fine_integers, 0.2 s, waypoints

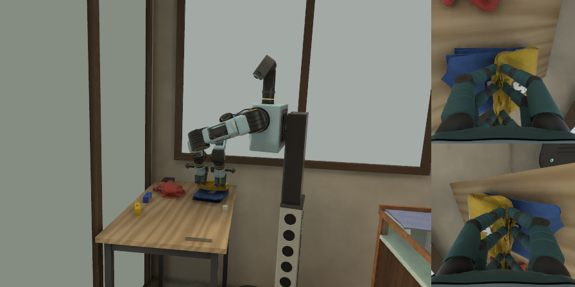R 322 -135 901, 4 -50 -87, -10 86 -50, 0, tips 18 -4 131, 19 13 132, -19 20 129, -19 1 130. L 440 -126 902, 4 -50 -87, 4 -87 50, 2, tips 19 4 130, 19 -14 131, -19 -16 129, -19 3 131. Base. Camera -223 1695 1450, 30 -94 -16, -95 -31 4
32197,-13469,90135,-1705,30137,-8080,35,1838,-351,13105,1857,1304,13150,-1857,2036,12918,-1857,108,12985,43988,-12649,90211,26204,733,413,158,1881,373,12997,1857,-1405,13055,-1857,-1559,12934,-1857,294,13105,0,0,0

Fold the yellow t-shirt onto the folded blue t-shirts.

32015,-11502,88664,-1854,30347,-7329,0,1830,2208,11345,1857,-2668,10436,-1857,-1213,11193,-1857,3243,10315,43812,-10697,88722,26698,607,428,0,1837,-1924,11505,1857,2266,10686,-1857,1822,10904,-1857,-3140,10348,9,7,-4
